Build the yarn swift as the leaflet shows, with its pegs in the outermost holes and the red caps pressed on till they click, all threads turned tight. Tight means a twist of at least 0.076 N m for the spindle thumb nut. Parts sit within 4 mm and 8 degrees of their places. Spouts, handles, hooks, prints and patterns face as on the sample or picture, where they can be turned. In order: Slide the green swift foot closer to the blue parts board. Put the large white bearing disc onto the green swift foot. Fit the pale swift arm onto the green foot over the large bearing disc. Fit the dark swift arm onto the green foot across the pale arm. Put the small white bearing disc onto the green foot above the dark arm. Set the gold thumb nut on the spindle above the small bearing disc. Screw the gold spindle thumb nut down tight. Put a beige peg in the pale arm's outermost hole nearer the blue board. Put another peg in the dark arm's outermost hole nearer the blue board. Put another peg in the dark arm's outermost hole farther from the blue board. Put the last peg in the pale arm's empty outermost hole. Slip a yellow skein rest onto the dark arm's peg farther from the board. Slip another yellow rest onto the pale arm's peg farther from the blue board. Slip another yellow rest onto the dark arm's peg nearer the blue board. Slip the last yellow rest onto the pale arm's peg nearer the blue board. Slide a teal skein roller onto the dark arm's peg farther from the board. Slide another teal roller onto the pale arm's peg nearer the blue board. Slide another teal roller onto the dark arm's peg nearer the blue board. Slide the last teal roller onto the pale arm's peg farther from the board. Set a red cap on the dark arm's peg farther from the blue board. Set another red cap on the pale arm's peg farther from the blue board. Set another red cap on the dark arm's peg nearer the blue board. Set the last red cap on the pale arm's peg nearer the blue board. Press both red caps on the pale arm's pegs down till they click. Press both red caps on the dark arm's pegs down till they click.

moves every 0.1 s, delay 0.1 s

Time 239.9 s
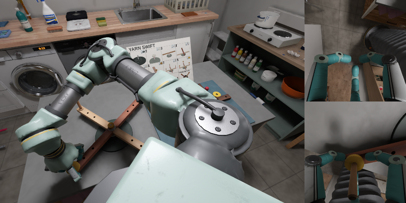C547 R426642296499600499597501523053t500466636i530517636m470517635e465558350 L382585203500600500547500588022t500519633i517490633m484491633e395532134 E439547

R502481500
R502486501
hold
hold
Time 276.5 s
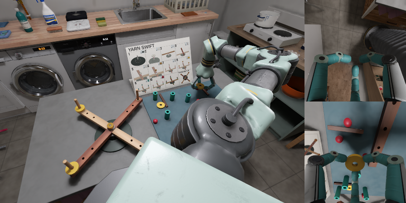C547 R564636404500600500495500400043t500470633i525514632m474514632e588562340 L381585203500600500547500588022t500519633i517490633m484491633e393532134 E439547

R430470482
R427475481e481495519
R427478481e476498522
R426479481
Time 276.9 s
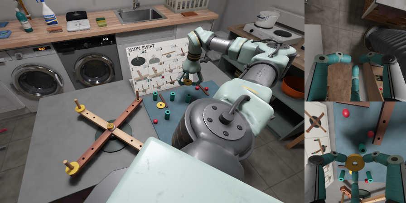C547 R543626400501600500495500400043t500470633i525514632m475514632e585558343 L381585203500600500547500588022t500519633i517490633m484491633e393532134 E439547

R426479481
R426479481
R426480481
R426479481
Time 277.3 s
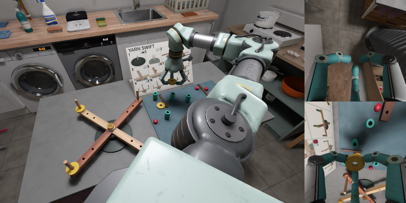C547 R521621394501600500495500400043t500470633i525514632m475514632e576557351 L381585203500600500547500588022t500519633i517490633m484491633e393532134 E439547

R426480481
R427480481500499500500
R431482482
R438486484
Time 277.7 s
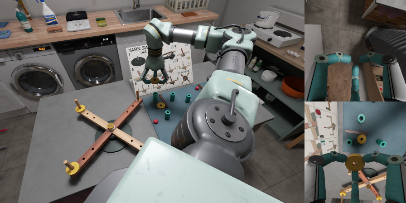C547 R499615389501600500495500400043t500470633i525514632m475514632e562554359 L381586203500600500547500588022t500519633i517490633m484491633e394532134 E439547

R451493487
R466500490
R480504493
hold
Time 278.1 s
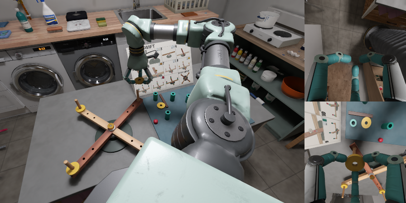C547 R482613385501600500496500400043t500470633i525514632m475514632e549551365 L381586203500600500547500588022t500519633i517490633m484491633e394532134 E439547

R497501498500500501500
hold
hold
hold
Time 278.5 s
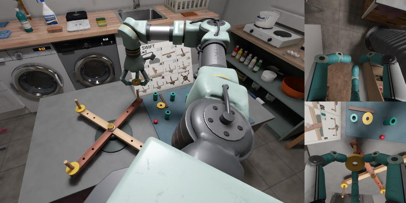C547 R479614384501600500496500400043t500470633i525514632m475514632e547551365 L381585203500600500547500588022t500519633i517490633m484491633e394532134 E439547

hold
hold
R501499500
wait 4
R501505499
R501512499
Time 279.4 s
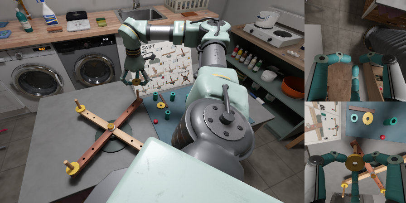C547 R479614385500600500496500400043t500470633i525514632m475514632e547551365 L381586203500600500547500588022t500519633i517490633m484491633e394532134 E439547

R501524498
R501531498
R501530498t500502498i498497499m503498499
R501525499
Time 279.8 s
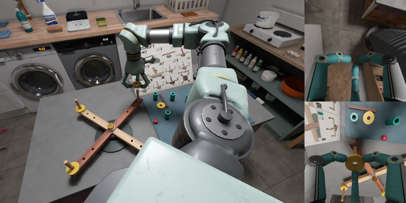C547 R480620385501600500496500400043t500470633i525514632m475514632e547552365 L381586203500600500547500588022t500519633i517490633m484491633e394532134 E439547

R500522499
R501522499
R500526499
R501531499
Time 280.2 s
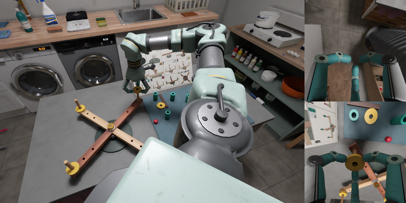C547 R480628385500600500496500400043t500470632i526513632m475514632e546554366 L381586203500600500547500588022t500519633i517490633m484491633e394532134 E439547

R501534499
R501534499
R501529499t500502500i496499499m503497499
R501523499
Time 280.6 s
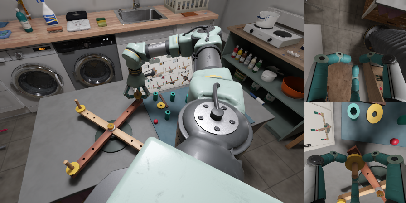C547 R480637385501600500496500400043t500470632i526513632m475514632e544556366 L381586203500600500547500588022t500519633i517490633m484491633e394532134 E439547

R501514499
hold
hold
hold
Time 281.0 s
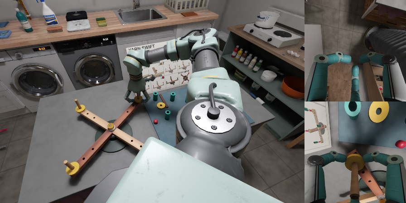C547 R480644385500600500496500400043t500469633i526513633m474513633e543558366 L381586203500600500547500588022t500519633i517490633m484491633e394532134 E439547

hold
Rt500501499i499499499m502499499
Rt500501500i499500500m501500500
Rt500498502i501501500m499501500
Rt500498503i502502500m497501500
Rt500498503i503502500m497501500
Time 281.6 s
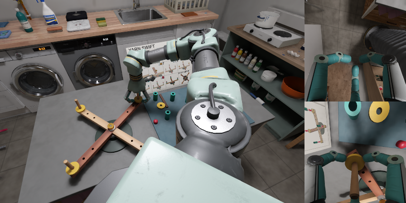C547 R480644385500600500496500400045t500468634i527514633m473514633e543558366 L381586203500600500547500588022t500519633i517490633m484491633e394532134 E439547

Rt500498503i502501501
Rt500499500i503502503m498502503
Ri502502503m498503503
Rm499502502
hold
Rm500501500
hold
